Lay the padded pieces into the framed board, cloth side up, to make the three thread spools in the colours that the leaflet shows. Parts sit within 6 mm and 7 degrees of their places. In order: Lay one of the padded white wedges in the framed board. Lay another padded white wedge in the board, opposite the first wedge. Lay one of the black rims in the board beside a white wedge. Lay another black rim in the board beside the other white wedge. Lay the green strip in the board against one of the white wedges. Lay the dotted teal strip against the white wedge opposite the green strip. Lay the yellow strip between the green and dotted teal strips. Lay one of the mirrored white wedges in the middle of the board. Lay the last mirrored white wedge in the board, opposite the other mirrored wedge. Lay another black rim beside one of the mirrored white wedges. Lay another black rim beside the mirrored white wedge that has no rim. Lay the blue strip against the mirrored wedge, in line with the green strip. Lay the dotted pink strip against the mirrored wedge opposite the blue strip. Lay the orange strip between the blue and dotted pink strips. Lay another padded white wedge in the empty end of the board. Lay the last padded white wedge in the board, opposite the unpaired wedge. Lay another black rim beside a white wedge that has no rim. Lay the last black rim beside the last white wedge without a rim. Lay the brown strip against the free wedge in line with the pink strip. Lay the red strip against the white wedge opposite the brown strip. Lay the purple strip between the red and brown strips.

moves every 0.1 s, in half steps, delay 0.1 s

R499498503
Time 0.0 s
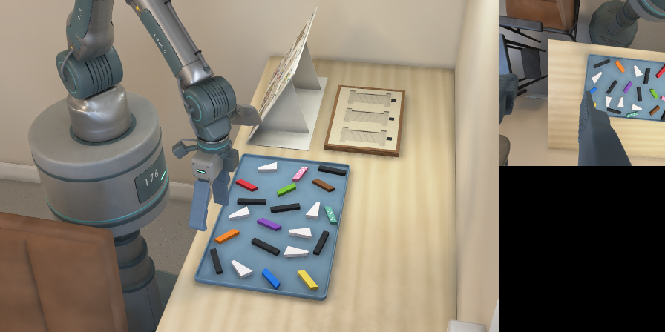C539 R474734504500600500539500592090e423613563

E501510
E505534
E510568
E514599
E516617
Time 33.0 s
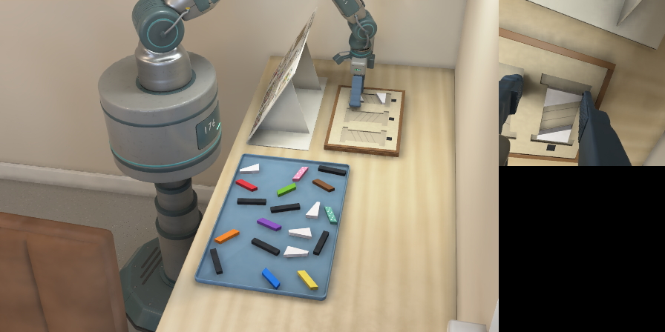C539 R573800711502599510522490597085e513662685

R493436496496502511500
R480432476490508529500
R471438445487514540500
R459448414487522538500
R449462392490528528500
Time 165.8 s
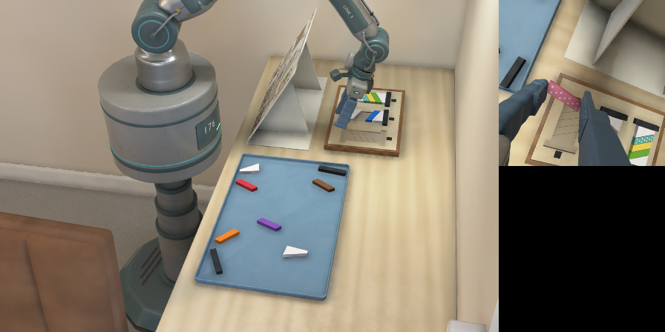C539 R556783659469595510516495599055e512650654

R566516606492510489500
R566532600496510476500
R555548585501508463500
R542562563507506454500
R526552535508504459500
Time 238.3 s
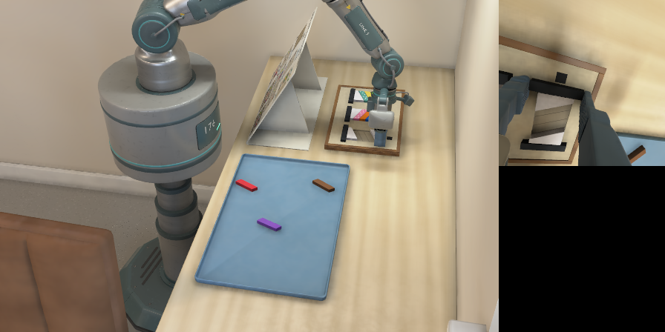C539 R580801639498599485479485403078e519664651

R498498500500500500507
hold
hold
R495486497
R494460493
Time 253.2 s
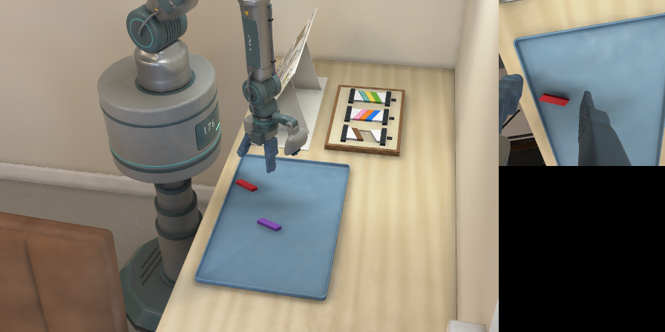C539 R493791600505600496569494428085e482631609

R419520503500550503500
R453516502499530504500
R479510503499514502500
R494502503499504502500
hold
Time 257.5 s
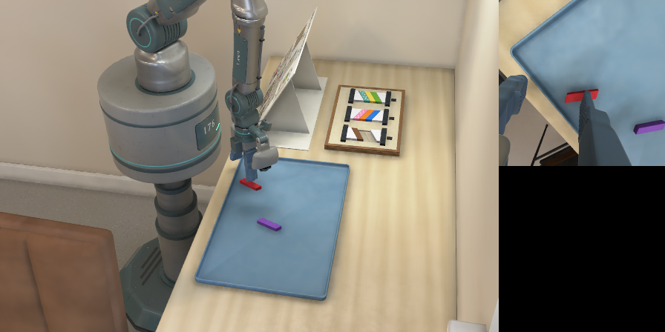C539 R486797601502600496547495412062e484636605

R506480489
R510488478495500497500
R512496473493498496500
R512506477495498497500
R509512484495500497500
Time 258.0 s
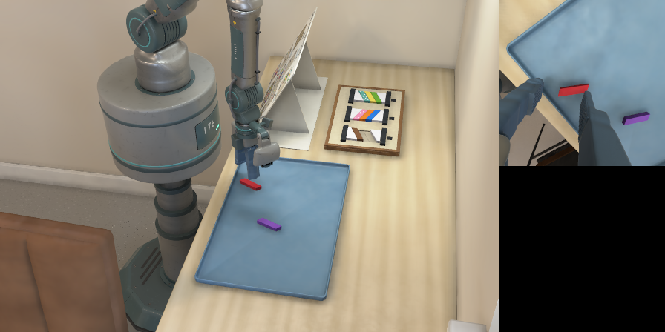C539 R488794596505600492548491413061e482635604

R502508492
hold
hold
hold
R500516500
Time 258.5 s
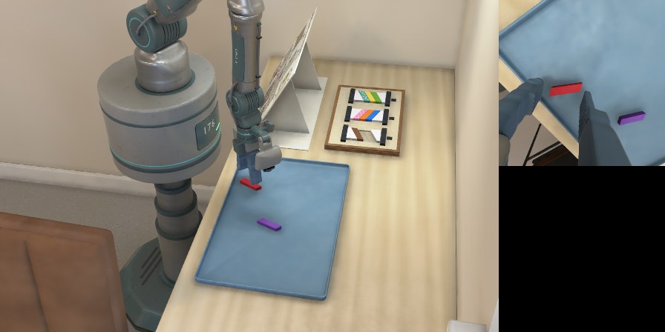C539 R489796595506599491547489413061e482636604

R500532500
R499530502
R499518502
R499512502
R499510502499500502500
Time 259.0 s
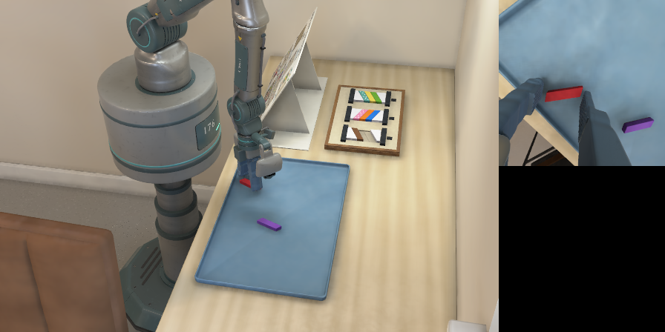C539 R489802595506599491547489413061e486643600

hold
R499500502
hold
hold
R499498502500500500492
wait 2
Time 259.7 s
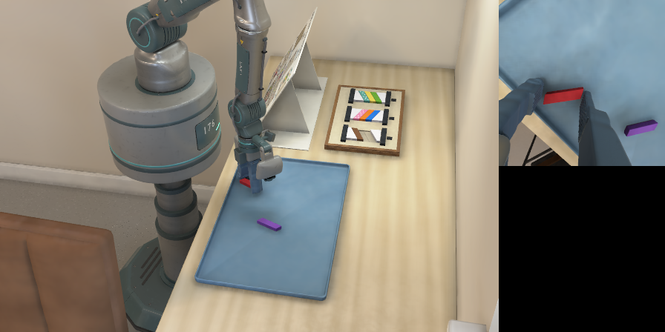C539 R489804594505599490548489413061e487644600

hold
R499494502
R499470502
R500448504502498501500
R513452509511488506500
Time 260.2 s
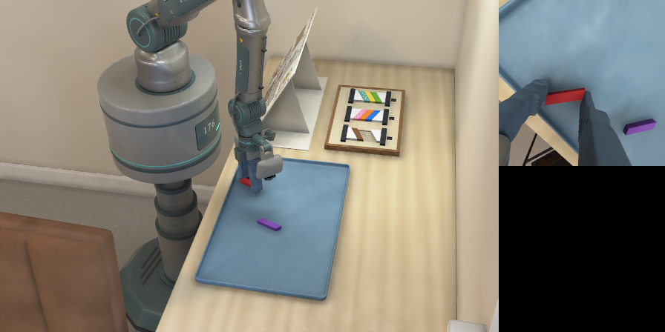C539 R489800594505599491548489413054e484638603

R534468517518472510500
R565480524514452508500
R588484531504436505500
R603488540500428503500
R607492546500428500500
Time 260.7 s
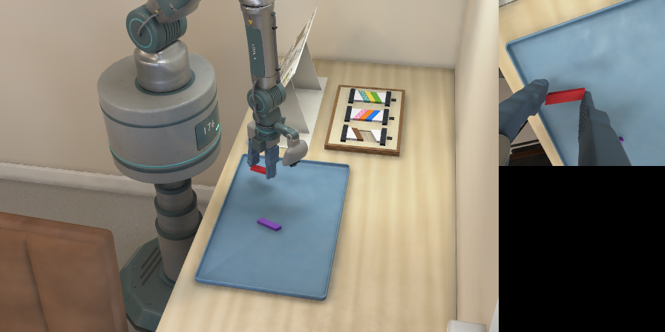C539 R505793600500600500579500438054e489635614

R605496552502428499500
R606498555501426497500
R603498560501426497500
R600498565502428498500
R597498570502428498500
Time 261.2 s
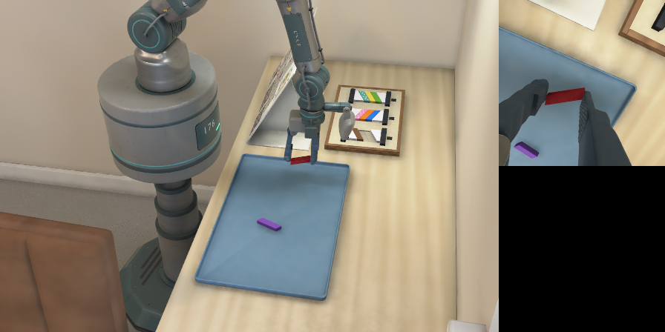C539 R533792614499600499600501502054e501639629

R594498573502428498500
R589498576502428499500
R585498580503428499500
R584500585504426497500
R579502588502426497500
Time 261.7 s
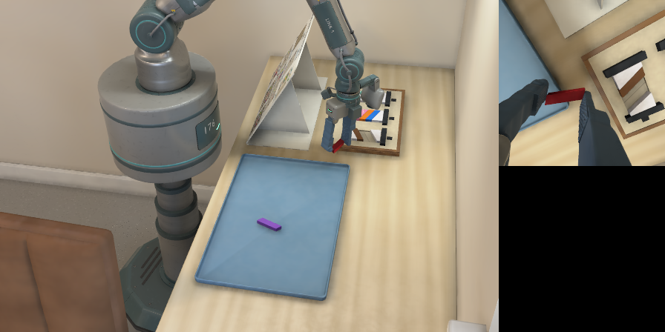C539 R558792635499600499576501565054e510647645

R571506587501428499500
R563512583503432498500
R548516565513446495500
R531516544522464491500
R512508519519482492500
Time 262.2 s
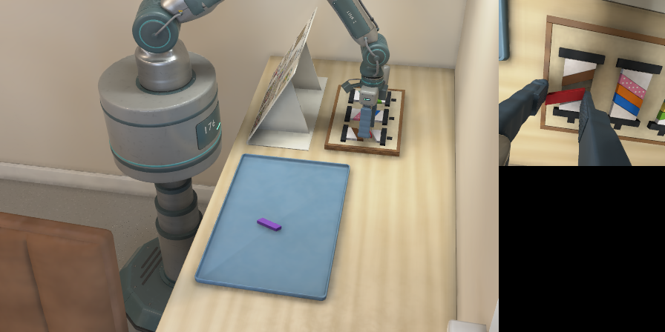C539 R575796656501600505526495596054e516656654

hold
hold
hold
hold
hold
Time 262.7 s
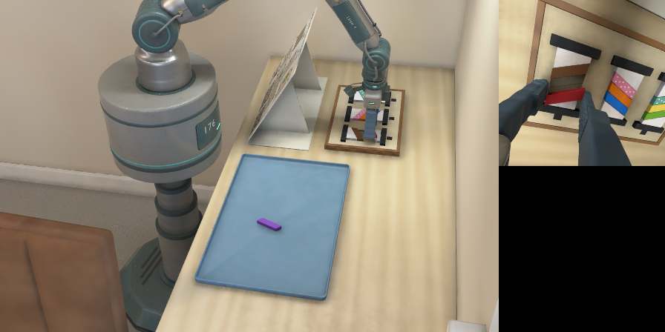C539 R576797657503599510521489597054e516656653

R497496497
R495496495
hold
hold
hold
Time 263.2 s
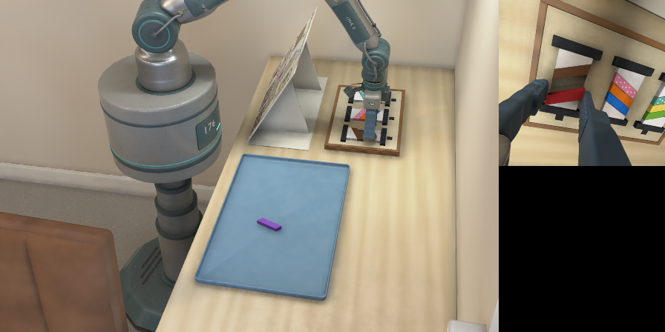C539 R576797657503599510521489597054e516656652

R498500498
R498504498
R498506500
R498508500
R498508500
R498508498
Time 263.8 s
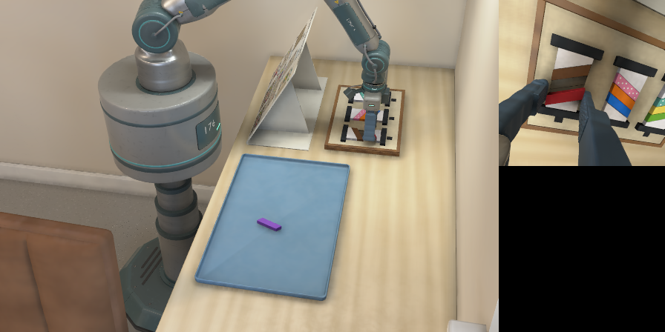C539 R576799657503599510521489597054e517658652

R498508498
R498508498
R497504497
R499498496
hold
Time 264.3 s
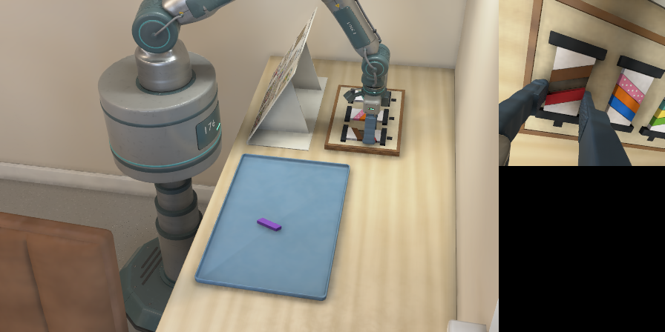C539 R576801657503599510521489597054e517659652

hold
hold
R497498497500500500507
hold
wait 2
R498484500
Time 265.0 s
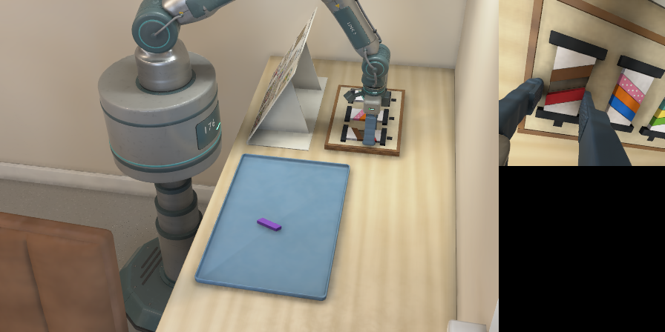C539 R576801657503599510521489597061e517659652

R498458502
R493448497500498500500
R487462480500494500500
R475480452500490500500
R460486422500484500500
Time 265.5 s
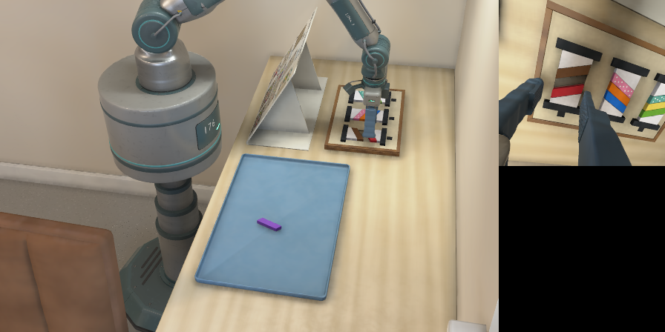C539 R575793654503599510518489598061e514652650

R446490402500480500500
R439492395500480500500
R434496398500480500500
R432498398500478500500
R428498400500478502500
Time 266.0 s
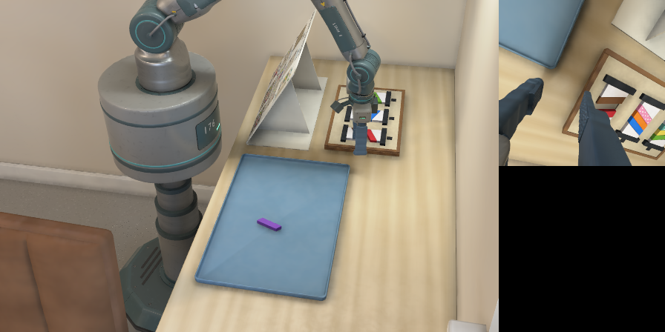C539 R560791628501599511500489599061e507647632

R426498402500478502500
R422498405498480500500
R417498407498480500500
R414498411498478502500
R414498415498478502500
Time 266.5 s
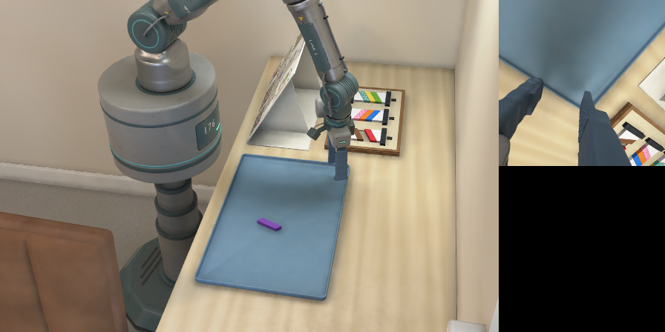C539 R539792602499599511480489597061e497643615

R410498418500480502500
R406498420499480502500
R404500424497478501500
R403502427497478501500
R403506430499480502500
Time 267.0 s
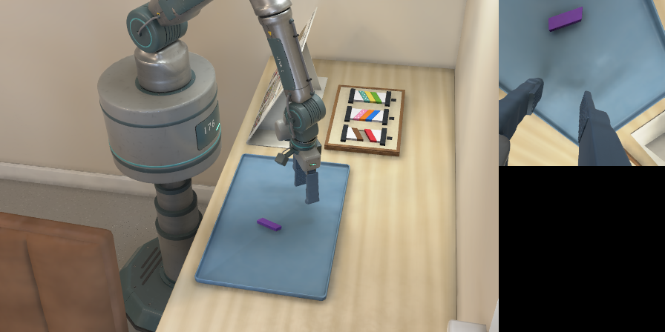C539 R515792580497599511461489591061e484641600

R402510436499480502500
R418514450497482501500
R443518467496486503500
R468514483498492503500
R487506494
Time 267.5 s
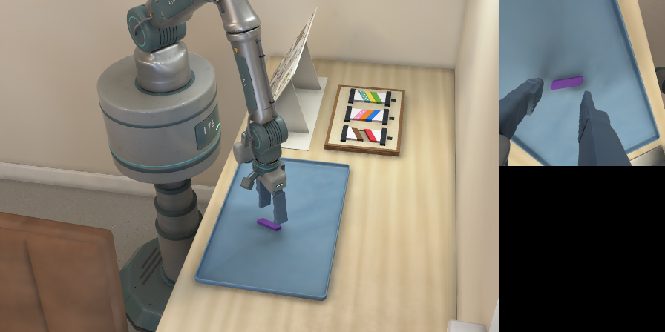C539 R494796567495599510447489584061e475643589

hold
hold
hold
hold
hold
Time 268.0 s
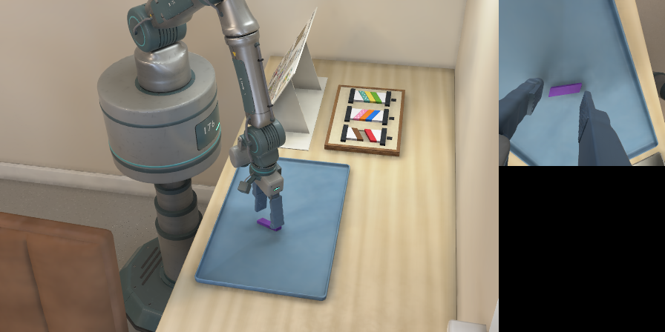C539 R493796566494599510447489584061e475643589

R501498506
hold
hold
hold
R501514503
R501528503
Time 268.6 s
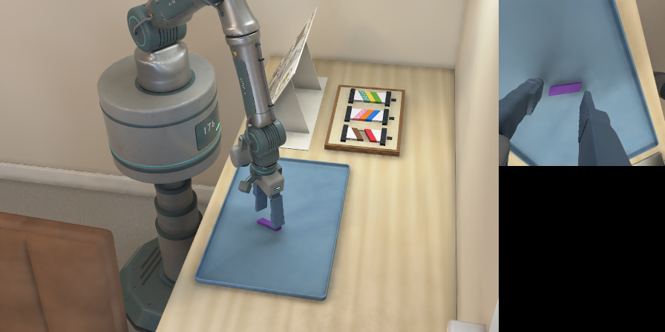C539 R493797566494599509447489584061e476644589

R499528502
R499518502
R499512502
R499510502
hold
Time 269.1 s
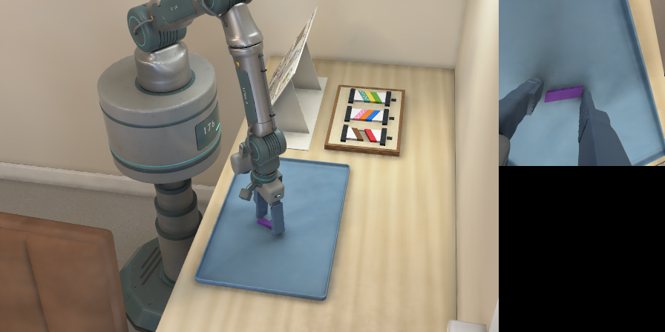C539 R493803566494599510447489584061e478649586

hold
hold
hold
R499498502500498500491
hold
hold
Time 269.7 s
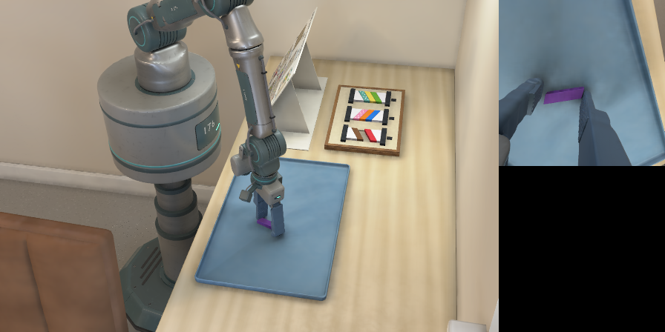C539 R493804566494599510446489583057e478649586

R499498504
R499484504
R499458502
R505446508498494499500
R515458521500482500500
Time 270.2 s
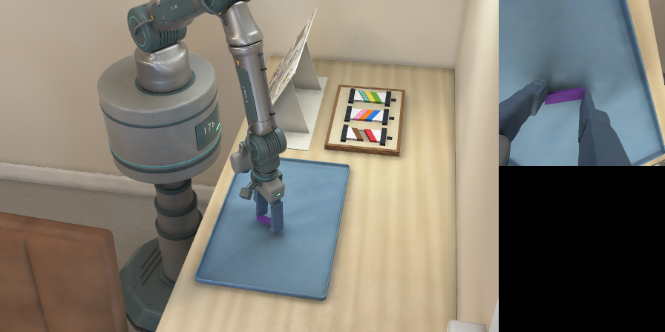C539 R494798566494599509445489583054e476644590

R533474541500464500500
R555480560500446500500
R571484577500434500500
R577490584500430500500
R577496586500430500500
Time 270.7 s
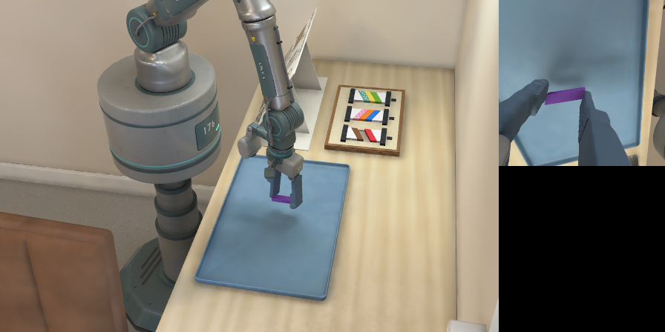C539 R507792581491599505415489551054e487640604

R578498586502430499500
R578498587502428499500
R579498585502428500500
R580498587500430500500
R581498585500430498500
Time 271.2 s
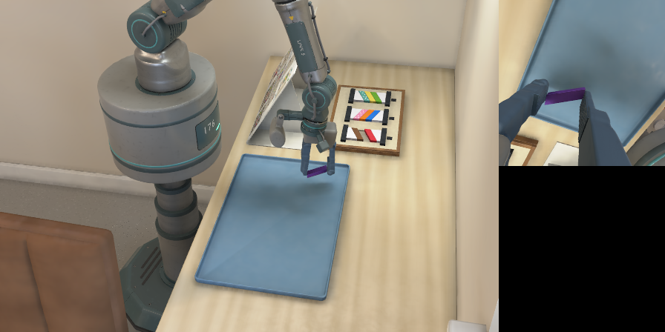C539 R529792604488599498402488487054e501642624

R579498585502430498500
R579498584503430499500
R581498583501430498500
R582500585501430498500
R578506584501430499500
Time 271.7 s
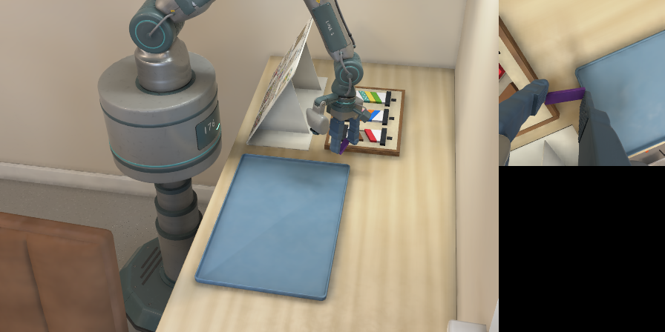C539 R551792627492599491431488429054e509646643

R576510580502432499500
R564514566502442499500
R546516545502456499500
R523512522501474497500
R506504507501490498500
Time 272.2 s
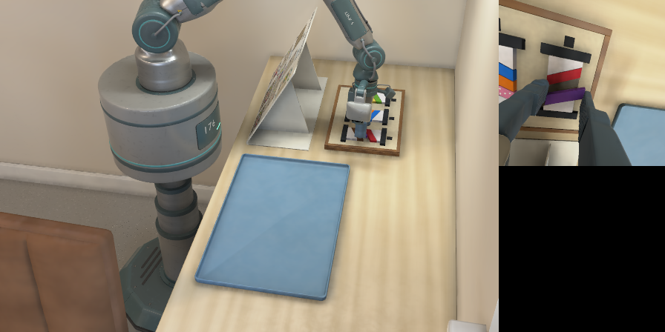C539 R568797644496599488477488404054e515654654

hold
hold
hold
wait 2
R497498497
hold
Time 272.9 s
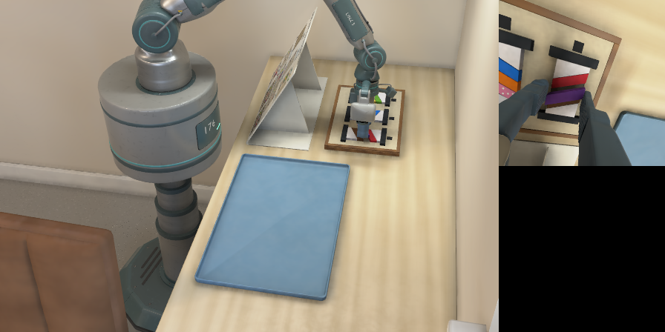C539 R568797645497599489479488403054e515654653

hold
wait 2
R500498498
R500500498
R500502498
R500504498
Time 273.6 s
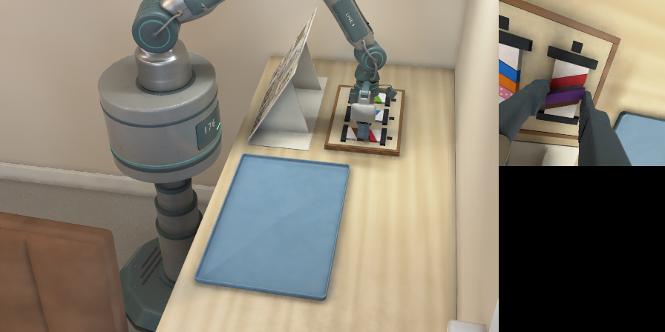C539 R569797644497599489478488403054e515655653

R498508498
R498510498
R498508498
R498508498
R496506499
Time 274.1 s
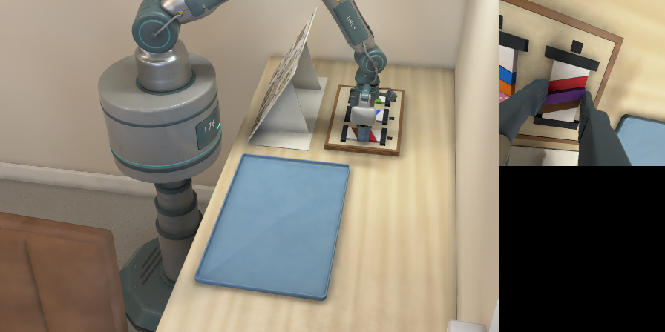C539 R569800644497599489478488403054e516657653

R496506499
hold
hold
R498500498500500500514
hold
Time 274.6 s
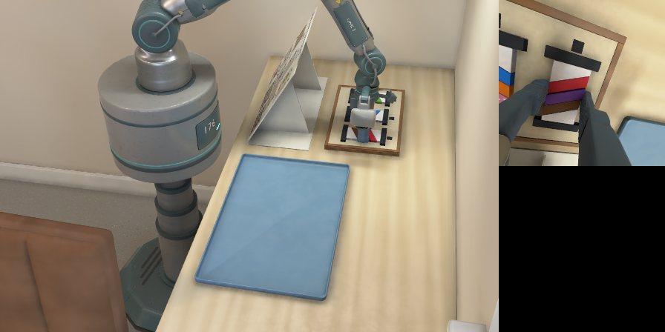C539 R569801644498599489478489403054e516657653

hold
hold
hold
hold
R498492498
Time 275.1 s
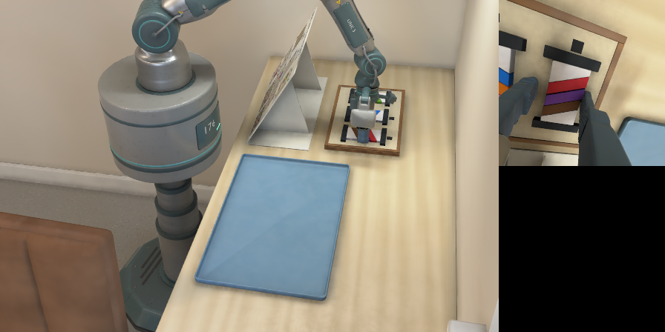C539 R569801644498599489478489403068e516657653

R497470495
R495446495
R497448507
R503460524502500500500
R509452547504500499500
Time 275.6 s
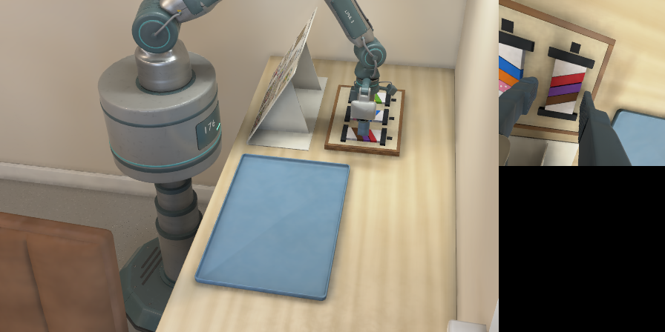C539 R569793645498599489478489403068e513650654

R513432569506500499500
R514420581506500499500
R515418585506500499500
R515416585508500498500
R516416582508500500500
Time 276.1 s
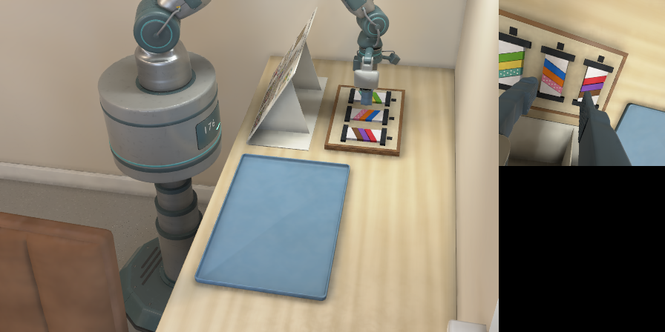C539 R573774665500600494478494403068e505640664

R516420580508500500500
R515426577508500498500
R509444557
R503464534
R502482516502500502500
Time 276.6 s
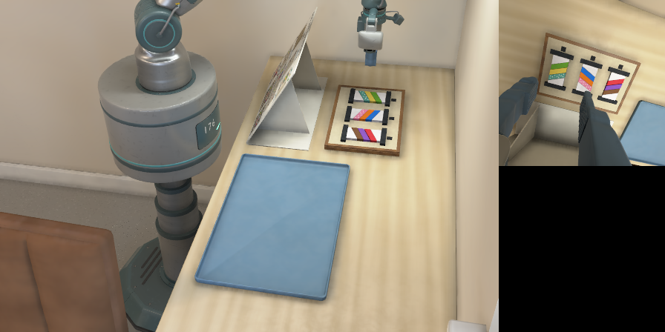C539 R577756684501600499478499402068e500635670

hold
hold
hold
R498496498
hold
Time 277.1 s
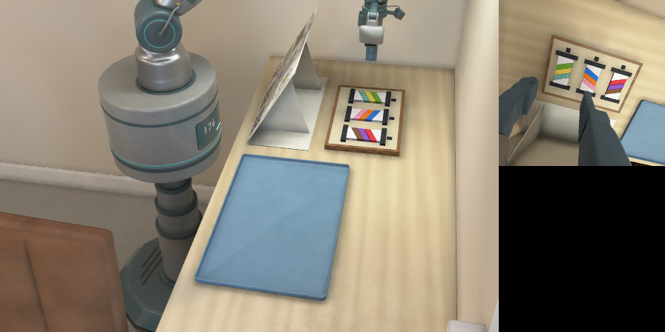C539 R578755685500600500478500402068e500635670

hold
hold
hold
hold
hold
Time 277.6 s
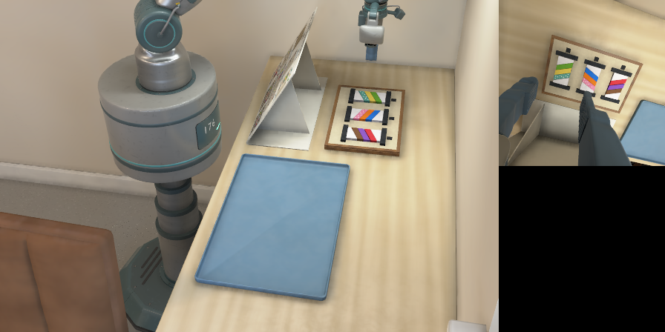C539 R578755685500600500478500402068e500635670

done
